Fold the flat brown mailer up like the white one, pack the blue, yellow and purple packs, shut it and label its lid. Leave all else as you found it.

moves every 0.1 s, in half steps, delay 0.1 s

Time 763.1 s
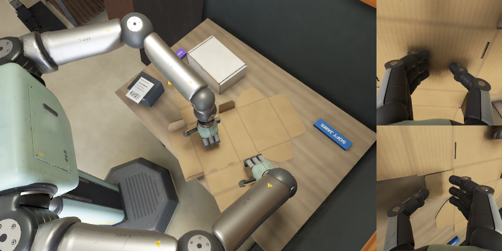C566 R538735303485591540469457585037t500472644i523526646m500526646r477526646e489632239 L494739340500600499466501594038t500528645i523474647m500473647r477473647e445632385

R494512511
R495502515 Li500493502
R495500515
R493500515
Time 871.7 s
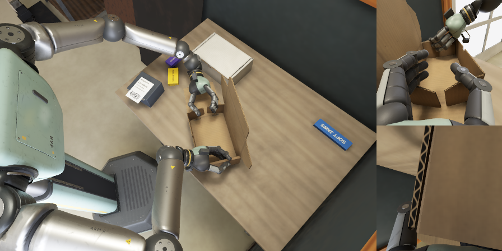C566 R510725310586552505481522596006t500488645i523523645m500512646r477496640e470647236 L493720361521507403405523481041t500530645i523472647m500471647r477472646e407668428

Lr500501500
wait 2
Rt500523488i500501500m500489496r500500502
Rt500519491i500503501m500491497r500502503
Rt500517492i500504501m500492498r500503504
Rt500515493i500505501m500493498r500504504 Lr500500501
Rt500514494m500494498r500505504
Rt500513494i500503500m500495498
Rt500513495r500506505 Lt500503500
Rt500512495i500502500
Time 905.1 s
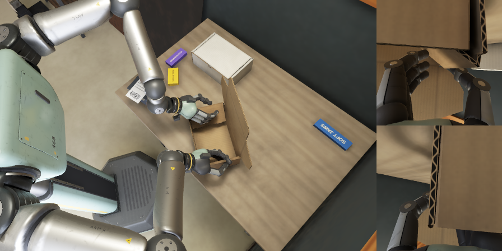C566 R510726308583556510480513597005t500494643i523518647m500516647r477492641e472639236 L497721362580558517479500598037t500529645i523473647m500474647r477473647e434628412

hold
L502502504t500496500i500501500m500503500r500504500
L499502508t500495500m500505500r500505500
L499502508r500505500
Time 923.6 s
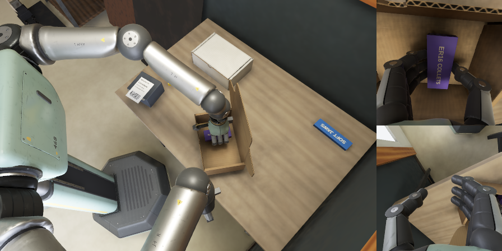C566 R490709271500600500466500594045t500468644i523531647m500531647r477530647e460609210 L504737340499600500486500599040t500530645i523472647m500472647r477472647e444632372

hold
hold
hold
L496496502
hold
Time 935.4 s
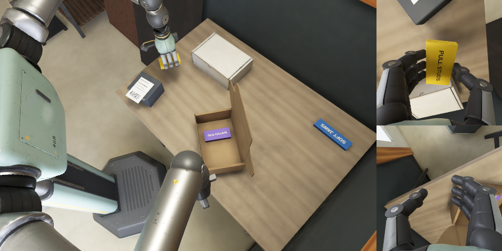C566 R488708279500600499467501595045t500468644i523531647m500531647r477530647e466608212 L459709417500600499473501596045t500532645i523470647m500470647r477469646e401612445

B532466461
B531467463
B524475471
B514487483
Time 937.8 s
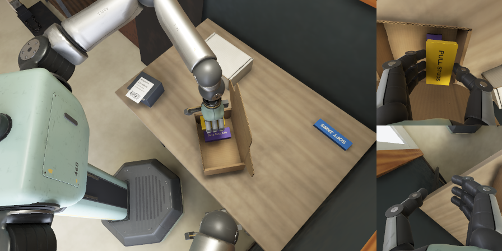C566 R502709249500600500480500598045t500468644i523531647m500531647r477530647e470608189 L501711338500600500485500599045t500532645i523470647m500470647r477469646e465610391

L518538419e534532425
L513564456e523548451
L510578488e513552472
L506578502
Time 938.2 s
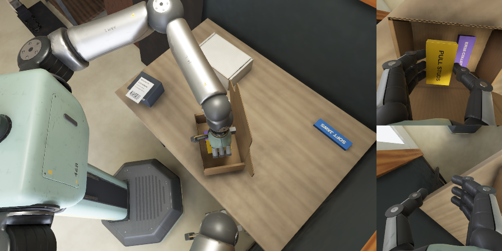C566 R502709249500600500480500598045t500468644i523531647m500531647r477530647e470608189 L505722321500600500485500599045t500532645i523470647m500470647r477469646e471619379

L504566506
L502550502
L500538502
L500526502
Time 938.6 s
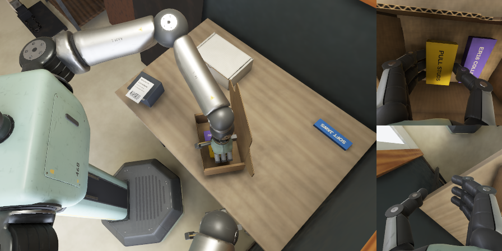C566 R502709249500600500480500598045t500468644i523531647m500531647r477530647e470608189 L506735322500600500485500599045t500532645i523470647m500470647r477469646e472626377

L498514504
hold
hold
Rt500496501i500503500m500503500r500504500 Lt500494499i500503499m500504499r500502500
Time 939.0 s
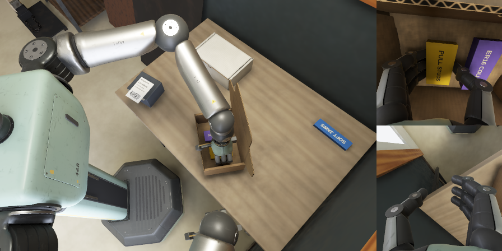C566 R502709249500600500480500598045t500468644i523531647m500531647r477530647e470608189 L506738322500600500485500599045t500532645i523470647m500470647r477469646e472628376

Rt500493501i500506500m500506500r500507500 Lt500501500i500501500m500501500r500501500
Li500499500m500499500r500499500
Rt500495500 Lt500501500
Li500499500m500499500r500498500
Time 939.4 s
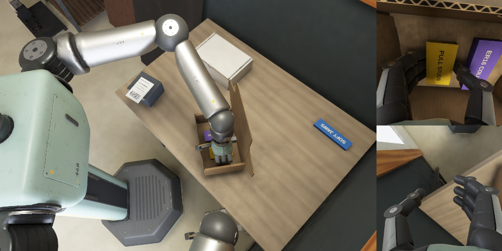C566 R502709249500600500480500598057t500462645i523536647m500537647r477537647e470608189 L506738322500600500485500599049t500534645i523468647m500468647r477467647e472628376

Lt500501500i500498500m500498500
Lt500504500i500495500m500495500r500495500
Lt500505500r500496500
Lt500503500m500496500r500498500
Lm500498500
R506496502500492500500 L496484500
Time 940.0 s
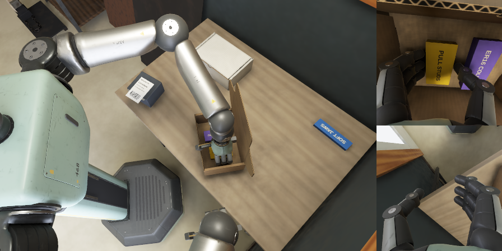C566 R502709249500600500480500598058t500461645i523536647m500537647r477537647e470608189 L506738322500600500485500599057t500538645i523464647m500464647r477464646e472628376

R520492505500480500500 L494460500m500500499
R534488509500466500500 L492434500
R548486511500454500500 L488414500
R558484510500446500500 L486404504
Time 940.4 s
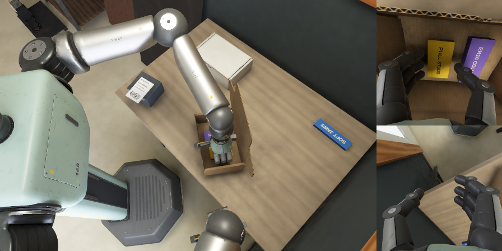C566 R508707250499600500461500592058t500461645i523536647m500537647r477537647e472607193 L505728322501600500485500599056t500538645i523464647m500464646r477464646e471621380

R562482512500442498500 L482404514e487436520
R562482512500440498500 L475416539e477426533
R562482512500440500500 L464438573500502502500e464438561
R560482512500442500500 L457456597e452462585
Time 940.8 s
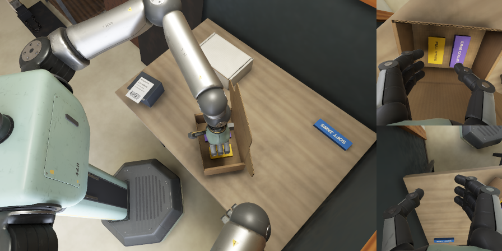C566 R522704252500600500425499567058t500461645i523536647m500537647r477537647e477604203 L501709327501600500486500599057t500538645i523464647m500464646r477464646e465606389

R560480514500442498500 L457466609500502500500e445478594
R556482512500446498500 L459472603500502500500e442486586
R550484511500452498500 L462478589e446490570
R540488505500460498500 L470482569500502502500e453494555
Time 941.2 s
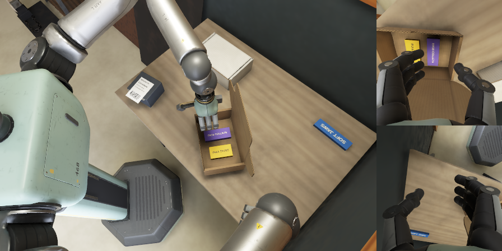C566 R536700255500600500405500530058t500461645i523536647m500537647r477537647e480601213 L493702350501600500487500599057t500538645i523464647m500464646r477464646e452602409

R530492503500470500500 L479484549e465496539
R518494502500482500500 L485490530e481498519
R506498500
hold
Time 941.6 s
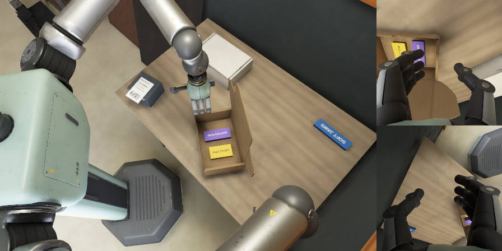C566 R542699256499600500401499512058t500461645i523536647m500537647r477537647e481601218 L489699360500600500488500599057t500538645i523464647m500464646r477464646e446601415

hold
hold
hold
hold
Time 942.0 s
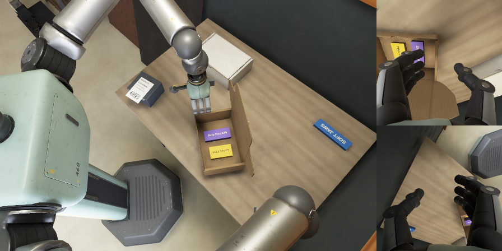C566 R542699256500600500401500512058t500461645i523536647m500537647r477537647e481601218 L489699360500600500488500599057t500538645i523464647m500464646r477464646e446601415

B502498505
B505495515
B508491527
B510488537
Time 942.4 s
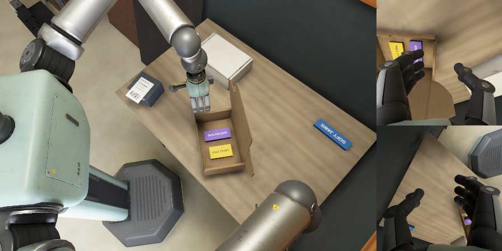C566 R545699261500600500400500507058t500461645i523536647m500537647r477537647e487601221 L488699363500600500484500599057t500538645i523464647m500464646r477464646e443601416

B513484546
B516482554
B519480562
B521479568
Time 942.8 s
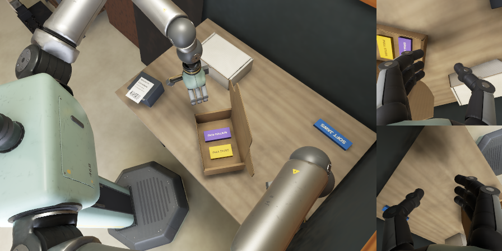C566 R555699279500600500400500494058t500461645i523536647m500537647r477537647e500601229 L484699372500600500470500595057t500538645i523464647m500464646r477464646e434601418

B522477572
B523476575
B523476577
B523476578
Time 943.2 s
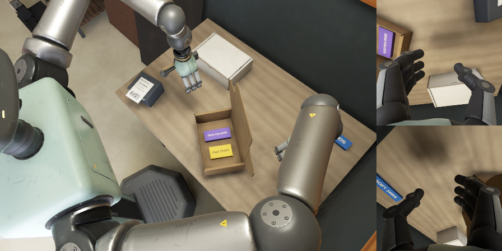C566 R567699315500600500405500468058t500461645i523536647m500537647r477537647e527601256 L474700387500600500447500585057t500538645i523464647m500464646r477464646e412601419

B522476576
B522477572
B521479568
B519480563
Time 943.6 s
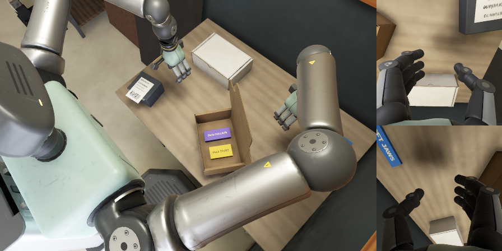C566 R568699349500600500415500448058t500461645i523536647m500537647r477537647e544601282 L463699398500600500429500571057t500538645i523464647m500464646r477464646e395601415

B516482555
B513485547
B511488538
B508491527
